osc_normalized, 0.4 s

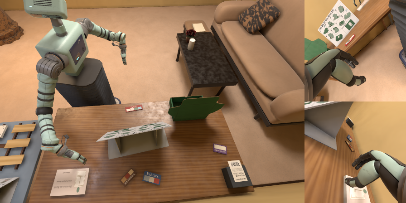R 299 -663 844, 25 -14 -96, 93 -24 28, 35, tips 12 15 104, 18 63 105, 3 64 105. L 357 169 902, 1 0 -100, -39 92 0, 35, tips 13 -15 104, 18 -63 105, 4 -63 105. Base. Camera 735 -765 1769, -7 54 -84, 99 15 2

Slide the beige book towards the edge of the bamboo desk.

[-0.060, -0.564, -0.068, 0.003, -0.093, -0.425, 0.12, 0.000, 0.000, 0.000, 0.000, 0.000, 0.000, 0.000, 0.000, 0.000, -0.001, -0.002, 0.001, 0.000, 0.000, 0.000, 0.14, 0.000, 0.000, 0.000, 0.000, 0.000, 0.000, 0.000, 0.000, 0.000, 0.000, 0.000, 0.000]
